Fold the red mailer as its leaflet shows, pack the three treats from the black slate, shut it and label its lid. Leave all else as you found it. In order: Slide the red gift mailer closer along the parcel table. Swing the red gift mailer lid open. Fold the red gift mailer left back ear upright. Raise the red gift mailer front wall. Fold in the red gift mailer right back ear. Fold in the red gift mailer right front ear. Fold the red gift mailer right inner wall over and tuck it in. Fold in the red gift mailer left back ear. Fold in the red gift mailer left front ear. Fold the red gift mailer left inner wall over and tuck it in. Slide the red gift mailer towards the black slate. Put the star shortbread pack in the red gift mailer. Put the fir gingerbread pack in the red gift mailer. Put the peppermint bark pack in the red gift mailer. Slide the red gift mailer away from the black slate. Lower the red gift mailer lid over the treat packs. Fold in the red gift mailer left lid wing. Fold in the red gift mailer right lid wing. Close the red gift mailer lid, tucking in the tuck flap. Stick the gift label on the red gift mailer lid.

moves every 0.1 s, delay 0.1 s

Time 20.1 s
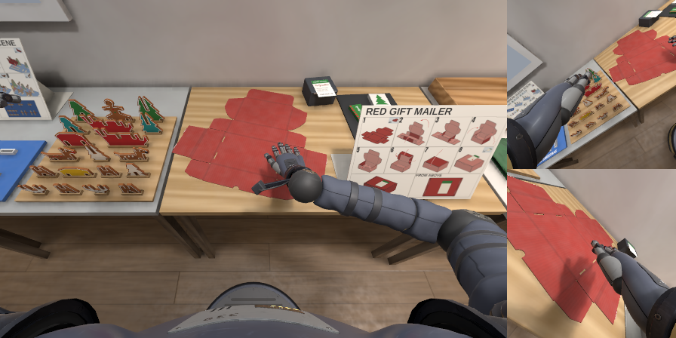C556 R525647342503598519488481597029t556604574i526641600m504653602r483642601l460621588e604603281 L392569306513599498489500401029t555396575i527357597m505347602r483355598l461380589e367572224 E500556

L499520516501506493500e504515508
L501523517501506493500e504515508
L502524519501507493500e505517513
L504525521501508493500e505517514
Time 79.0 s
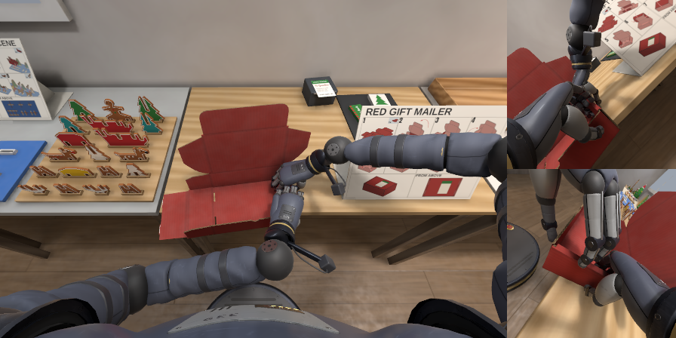C556 R531657333497600500400497496014t515536622i521564624m504567623r488569620l472571609e610568298 L530644312514590541471543414053t515487624i521419625m504420625r488419621l473417609e438629261 E500556

R502500500500499499500i498479492m500490498l500494500 Li500502500m501498501
R501500499500499499500t504529484i499481492m500491498r500497500 Lt498499500
R502500500500499498500t505530484i500480492m500490497r500497500l501496499 Lt498498500i500502500
Rt505531482i499479491m500490496r500497500l501496499
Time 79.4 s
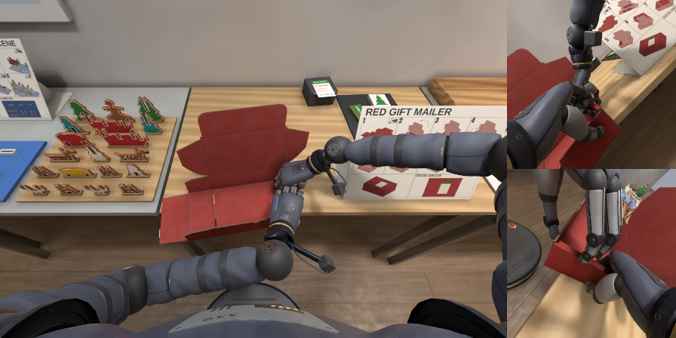C556 R532658333499600500400499495004t516542621i523559623m505562623r487565620l472566610e610567298 L530644312514590541471543414053t516488624i521419625m504421625r488419621l473417609e438629261 E500556

Rt504532482i496479491m500489496r500497500 Lm501497501
Li500503500
Ri492479491r501497499l501498500
hold
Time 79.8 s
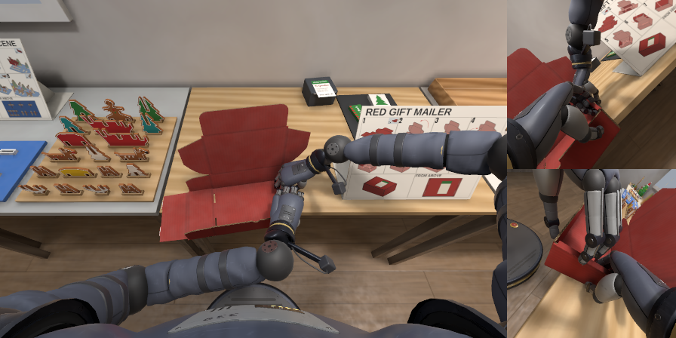C556 R532658333500600500400500494004t515541621i523558624m504561624r487563621l472564609e610567299 L530644312514590541471543414052t515487624i522419625m504420625r488419621l473417609e438629261 E500556

Li499503500
Lt499498501
hold
Li499504500m501497500
Rt508533481m501489495l500499500 Lt500499500
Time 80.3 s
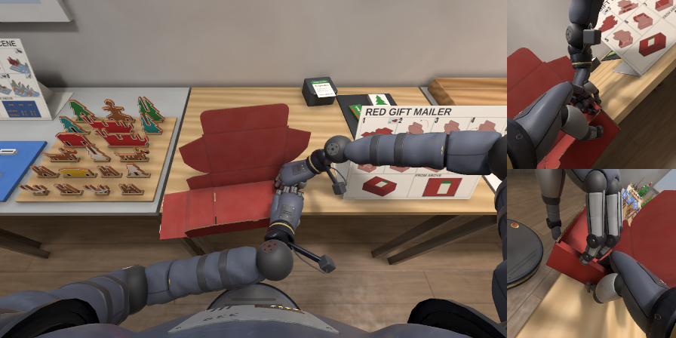C556 R532658333500600500400500494003t514541622i519558624m504560624r488563620l473563609e610567299 L530644312514590541471543414052t514486625i521419626m504420626r488419621l473417609e438629261 E500556

hold
hold
Lt500499499
Li499505499
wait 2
L501504500
Rt508532482i500479490m500489494l499498500 L501507500t501499500i500505500
L500510500
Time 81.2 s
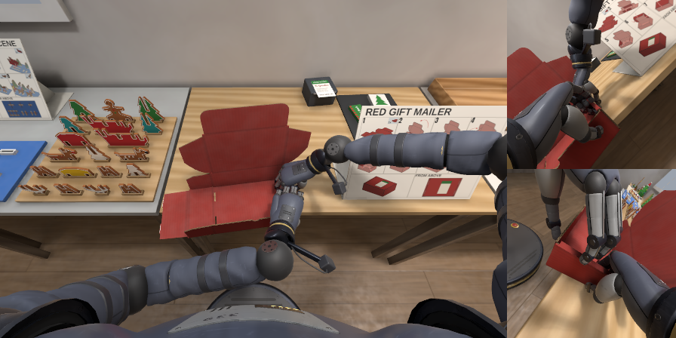C556 R532658333500600500400500494003t514541622i520558624m505560624r488562620l472563609e610567299 L531644312514590541471543415052t514487624i521419625m504420625r488419621l473417609e438629261 E500556

L500512500m501498501
Rr499498500l500497499 L500512500i499506500
L500512501i499507500
Lt500501500i499509500
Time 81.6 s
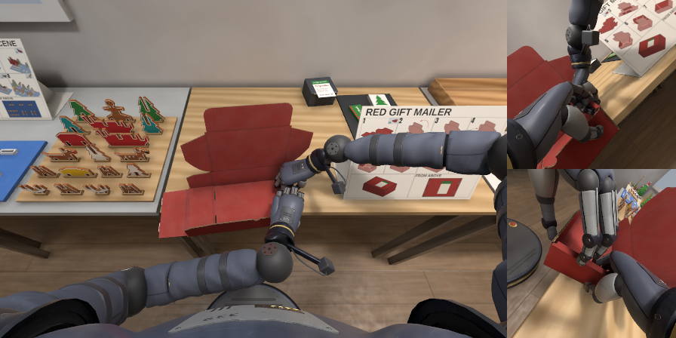C556 R532658334500600500400500495003t517539622i529556624m504559623r488561620l472561609e610567299 L531645312516589542471545415054t515486624i521417625m504418625r488419621l473417609e438630260 E500556

Lm501500500
Rt503527487i491482491m500492496r500498500l501499500 Li499510500m501501500
Rt501510497i496495498m500497499r500499500 Li499511500m501501501
Rt500499500i500501500m500501500r500501500l500501500
Rt500499500i501502500m500502500r500503500l499502500 Li498512500
